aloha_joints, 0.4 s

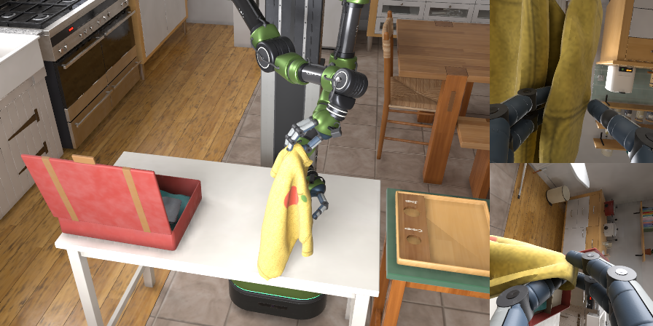R joints -47 47 54 -27 -102 99, 632 109 453, 52 -75 -41, 16 -38 91, 0, tips 0 -5 144, 12 3 147, -12 2 145. L joints -23 1 61 -96 -63 21, 607 163 199, 98 0 -17, 0 100 0, 34, tips 0 26 145, 12 -25 146, -12 -24 147. Torso joints 842. Base. Camera 1862 276 1232, -81 -20 -56, -23 97 -1
[-0.404, 0.020, 1.070, -1.672, -1.103, 0.361, 0.27, 0.000, 0.026, 0.145, 0.012, -0.025, 0.146, -0.012, -0.024, 0.147, -0.813, 0.828, 0.946, -0.468, -1.785, 1.727, 0.00, 0.000, -0.005, 0.144, 0.012, 0.003, 0.147, -0.012, 0.002, 0.145, 0.842, 0.000, 0.000, 0.000]

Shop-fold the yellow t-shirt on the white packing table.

[-0.404, 0.020, 1.070, -1.672, -1.103, 0.361, 0.15, 0.000, 0.018, 0.145, 0.012, -0.019, 0.146, -0.012, -0.015, 0.147, -0.813, 0.828, 0.945, -0.468, -1.785, 1.728, 0.00, 0.000, 0.023, 0.125, 0.012, -0.023, 0.132, -0.012, -0.019, 0.133, 0.842, 0.000, 0.000, 0.000]
